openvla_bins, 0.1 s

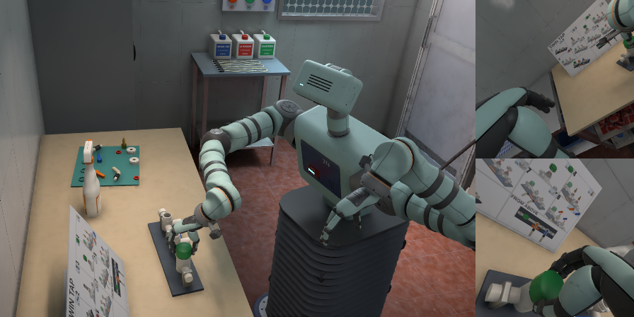R -147 246 1288, -8 86 50, -98 -16 11, 35, tips 13 14 105, 21 62 105, 5 61 105. L 226 163 1039, -8 86 51, 85 -21 48, 81, tips 13 10 103, 18 -89 104, 3 -90 105. Base. Camera 973, 8 -86 -50

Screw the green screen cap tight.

129 128 128 128 128 128 98 127 109 133 130 137 130 128 137 131 128 128 128 128 128 128 255 128 128 128 128 128 128 128 128 128 128 128 128
